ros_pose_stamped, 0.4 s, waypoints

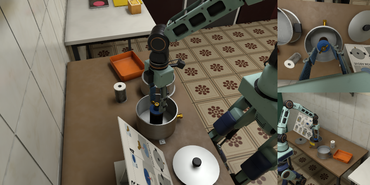R 482 -102 144, 0 0 -100, -23 97 0, 56. Camera 701 436 761, -19 -69 -70, -96 29 -3
pose: {position: {x: 0.4817, y: -0.1015, z: 0.1435}, orientation: {x: -0.115, y: 0.993, z: 0.001, w: 0.001}}
gripper: {position: 0.0564}

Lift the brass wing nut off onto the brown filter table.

pose: {position: {x: 0.4821, y: -0.1015, z: 0.1435}, orientation: {x: 0.142, y: 0.990, z: 0.001, w: 0.002}}
gripper: {position: 0.0088}
